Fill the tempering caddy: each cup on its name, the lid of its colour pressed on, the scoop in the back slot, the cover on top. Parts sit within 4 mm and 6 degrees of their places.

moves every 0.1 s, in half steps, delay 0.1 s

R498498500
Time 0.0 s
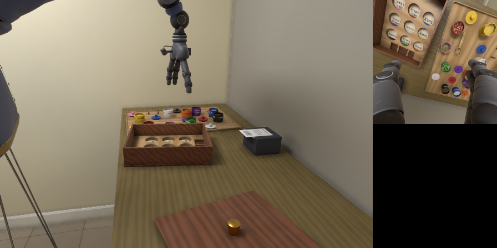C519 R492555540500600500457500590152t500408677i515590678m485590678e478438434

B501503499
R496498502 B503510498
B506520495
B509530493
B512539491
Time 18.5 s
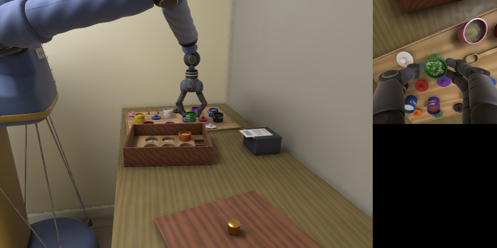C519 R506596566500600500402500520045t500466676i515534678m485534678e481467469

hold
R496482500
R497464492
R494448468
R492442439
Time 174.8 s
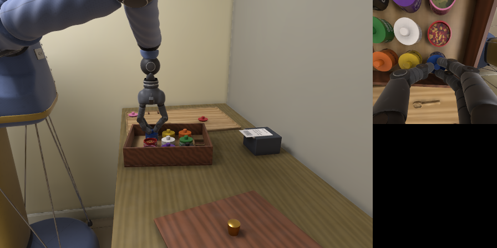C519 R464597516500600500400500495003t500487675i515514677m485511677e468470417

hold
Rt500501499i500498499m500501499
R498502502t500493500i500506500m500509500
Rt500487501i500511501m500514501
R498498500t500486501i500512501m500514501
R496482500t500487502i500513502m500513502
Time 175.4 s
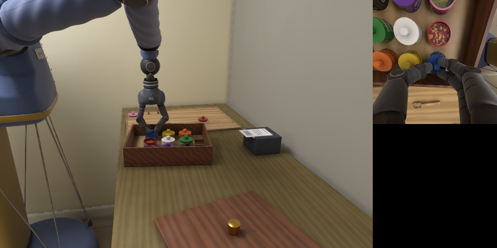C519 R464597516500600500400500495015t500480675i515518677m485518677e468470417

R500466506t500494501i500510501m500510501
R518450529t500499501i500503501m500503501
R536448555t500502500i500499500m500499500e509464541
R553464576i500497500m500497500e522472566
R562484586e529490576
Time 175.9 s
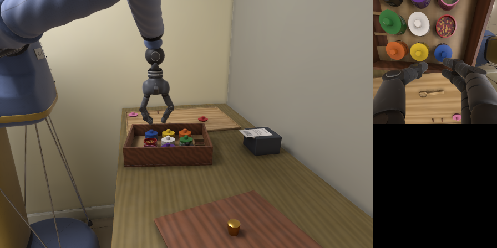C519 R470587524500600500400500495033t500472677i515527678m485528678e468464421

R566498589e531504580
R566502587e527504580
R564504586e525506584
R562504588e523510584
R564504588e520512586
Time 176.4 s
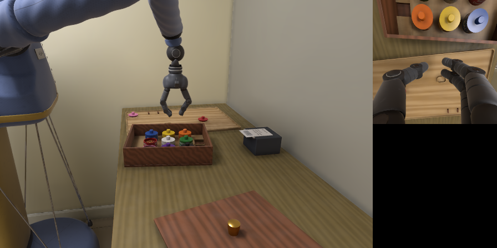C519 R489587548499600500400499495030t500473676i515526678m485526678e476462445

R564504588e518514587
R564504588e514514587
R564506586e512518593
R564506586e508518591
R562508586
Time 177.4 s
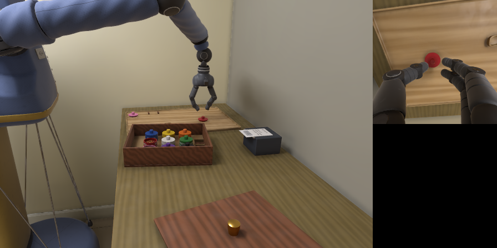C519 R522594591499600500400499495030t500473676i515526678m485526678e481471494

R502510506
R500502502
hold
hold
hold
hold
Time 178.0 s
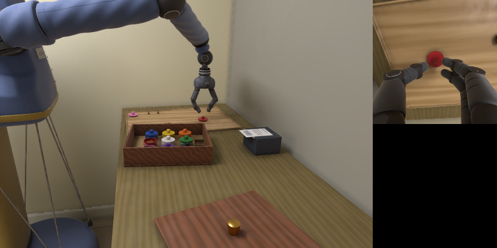C519 R523597592500600500400500495030t500473676i515526678m485526678e481474497

R498508500t500508500i500491500m500492500
R498520498t500512500i500488500m500488500
R498534498t500508500i500492500m500492500
R498538500t500503499i500497499m500497499
R498532502t500503500i500497500m500497500e501520512
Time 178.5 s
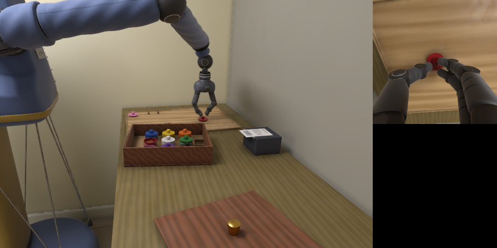C519 R523603592500600500400500495011t500483676i515516678m485517678e482477497

R498520502t500502499i500498499m500498499e501516510
R496508500t500505499i500496499m500496499e502512506
Rt500507497i500494498m500495498
hold
R498504500
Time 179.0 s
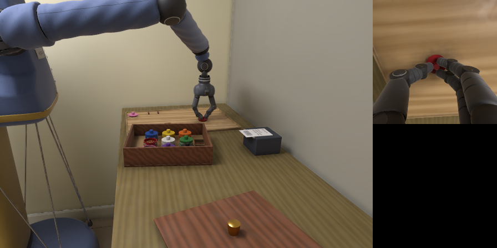C519 R523606592500600500400500495006t500485676i515514677m485513677e482479498

hold
R498502500
R498492500
R498480500
R498462500
R496454500
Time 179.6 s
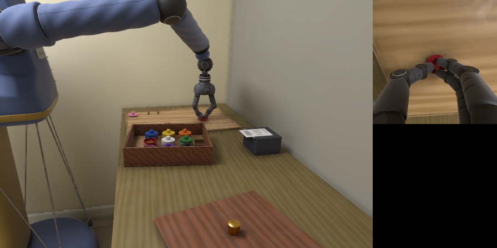C519 R523604592500600500400500495004t500486675i515513677m485512677e482478498

R496468502
hold
R498498502
hold
R498494500
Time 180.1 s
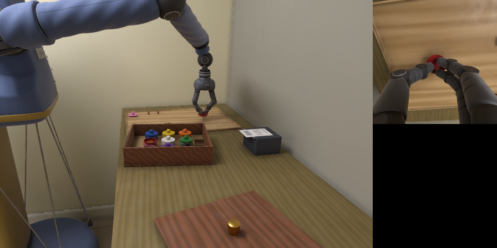C519 R523599592500600500400500495004t500486675i515513677m485512677e482475497

R496482498
R492466493
R480450477
R467440454
R456450431
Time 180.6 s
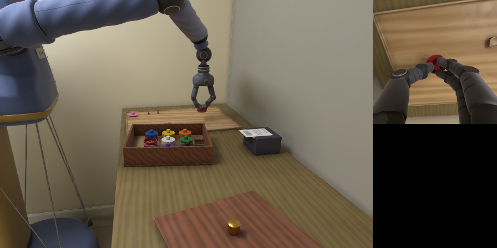C519 R521591588501600500400501495004t500486675i515513677m485512677e481470493

R449464420e496470414
R445480416
R445488416
R446494414
R444494414
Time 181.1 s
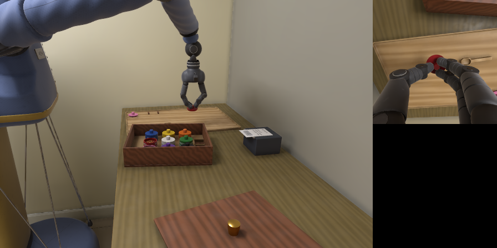C519 R507584565501600501400501495004t500486675i515513677m485512677e480463468

R444494414e486496413
R444494414e482492415
R444494414
R444494414
R444496414
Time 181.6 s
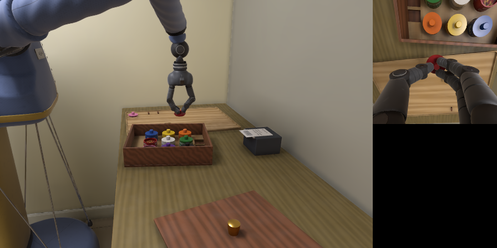C519 R492583541501600501400501495004t500486675i515513677m485512677e475461442

R444494414
R446494414e466502412
R444494414e462502411
R443496416e460510413
R445500418e459518417
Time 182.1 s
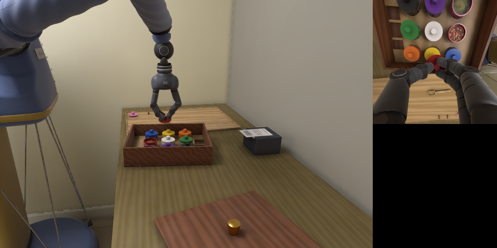C519 R476582517501600501400501495004t500486675i515513677m485512677e465461417

R451506425e459518419
R458510435
R469516454
R478520470
R487514487
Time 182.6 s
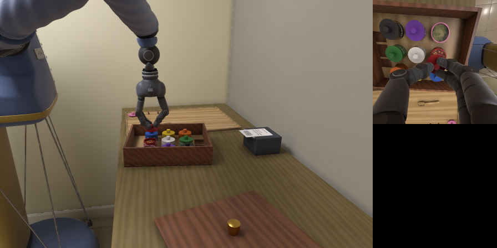C519 R466585500501600501400501495004t500486675i515513677m485512677e455466398

R494508496
hold
hold
hold
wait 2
R498514504
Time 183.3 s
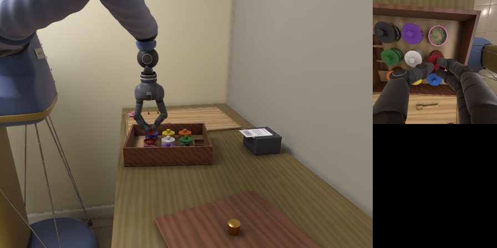C519 R465588497500600500400500495004t500486675i515513677m485512677e455468396

R498532504
R496538504
R496536502
R496530502e504518498
R498526502e504514500
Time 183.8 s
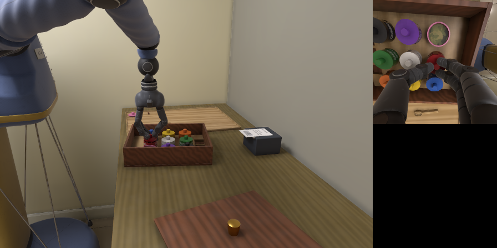C519 R464596498500600500400500495004t500486675i515513677m485512677e457473398

R498528502e504518500
R496536502
R498538502
R498534500
R498520500
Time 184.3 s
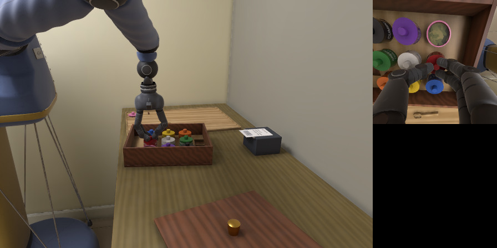C519 R464598498501600500400501495004t500486674i515513676m485512676e458473399

R498506500
R496504500
hold
hold
R496504502t500504499
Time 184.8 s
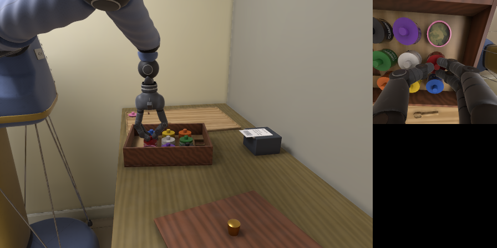C519 R465597498500600500400500495004t500486675i515514677m485512676e457473398

Rt500501500i500499500m500502500
Rt500493501i500507501m500508501
R496500502t500487502i500512502m500513502
R496486502t500486502i500513502m500513502
R496470506t500487502i500512502m500512502
R486456535t500495500i500505500m500504500e509470523
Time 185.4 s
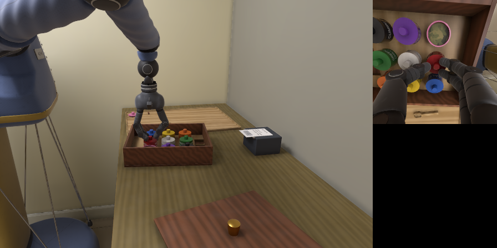C519 R465597498500600500400500495023t500476676i515522678m485522678e457473398

R474452566t500499500i500501500e526460556
R468466590t500502500i500499500m500499500e541468583
R465484600m500499500e548482599
R463496602i500499500e547486603
R461500602e543490605
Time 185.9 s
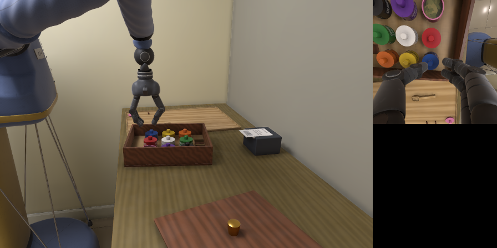C519 R458588516500600500400500495031t500473677i515526678m485526678e466463417

R461500602e539498607
R461500602e533500608
R463502602e527500608
R461502602e523504610
R461500604e517502609
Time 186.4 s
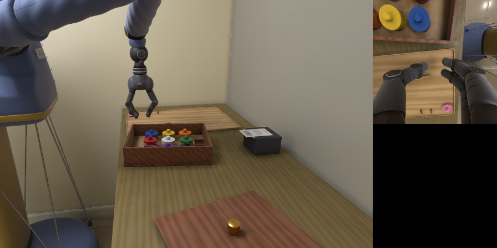C519 R448589544500600499400500495030t500473677i515526678m485526678e477460450

R463502602e511504609
R463502602e507510605
R461502602e503512604
R461502602e497510606
R463502602e493510602
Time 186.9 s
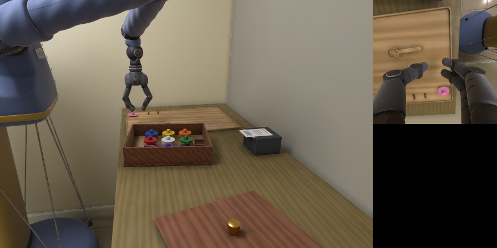C519 R438590573500600499400500495030t500473677i515526678m485526678e479461484

R463504602e489512600
R461506600e485516599
R464510592e486520587
R471516578e485522575
R478520559
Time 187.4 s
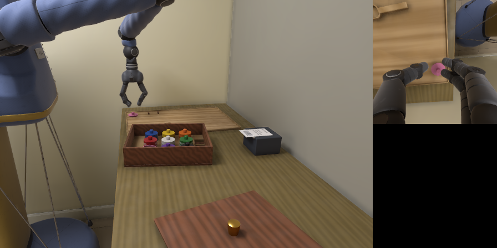C519 R429592600500600499400500495030t500473677i515526678m485526678e475464513

R486522537
R491518517
R496510506
R498504502
hold
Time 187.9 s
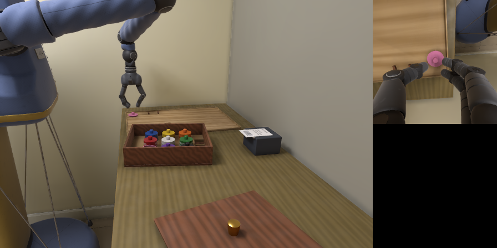C519 R426597610500600500400500495030t500473677i515526678m485526678e473468523

hold
hold
hold
R498510498t500508500i500491500m500492500
R498522496t500512500i500487500m500488500
R500532498t500508500i500492500m500492500
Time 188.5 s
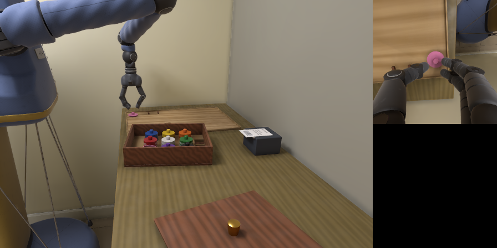C519 R426598610500600500400500495027t500474677i515524678m485525678e474469523

R498538500t500504499i500497499m500497499
R498532500t500503500i500497500m500497500
R498522500t500502499i500497499m500498499
R496510500t500504499i500495499m500496499
Rt500507497i500494498m500494498
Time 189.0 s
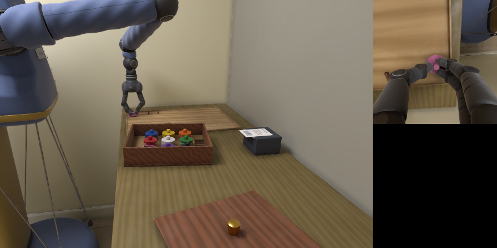C519 R426607609500600500400500495008t500484676i515515678m485515678e475475524

hold
Rm500496499
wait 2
R498492502e500490496
R498478502
R496462502
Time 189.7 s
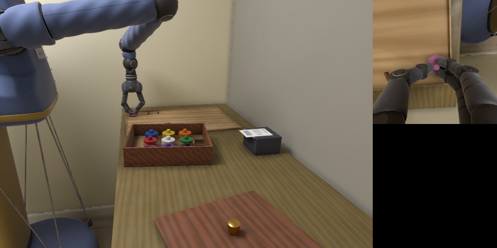C519 R426606609500600500400500495004t500486675i515512677m485513677e475475524

R496456500
R498470500
hold
hold
hold
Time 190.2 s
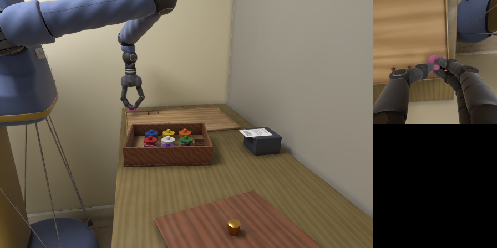C519 R426599609500600500400500495004t500486675i515512677m485513677e474469523

R500482498
R503462490
R508446464
R516442435e511458423
R526454414e514464403
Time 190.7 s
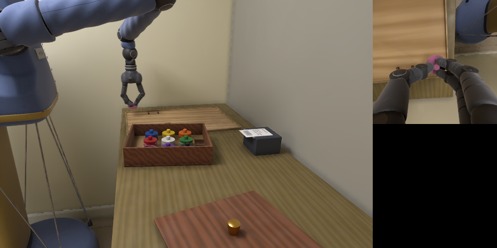C519 R427594607500600500400500495004t500486675i515512677m485513677e475465517

R531470402e517478391
R531484396e516490387
R531492398e514496385
R529494396e508498384
R529496396e504500380
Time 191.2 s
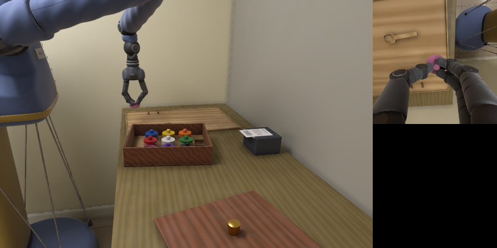C519 R436585578500600501400500495004t500486675i515512677m485513677e478458487

R529496396e498502378
R531494396e490502377
R531494396e484504375
R531494396e478506374
R529496396e474512374
